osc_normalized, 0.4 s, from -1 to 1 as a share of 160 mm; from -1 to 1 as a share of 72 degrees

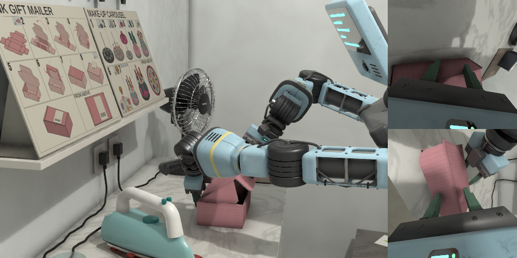R 545 -88 143, 52 12 -84, 85 -3 53, 52. L 672 -77 53, -3 -55 -84, -2 -84 55, 54. Base. Camera 388 1389 558, 20 -96 -20, -98 -21 1

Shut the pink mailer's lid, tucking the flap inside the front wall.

[0.085, -0.001, -0.152, 0.000, 0.000, 0.000, 0.06, 0.000, 0.000, 0.000, 0.000, 0.000, 0.000, 0.01, 0.000, 0.000, 0.000]
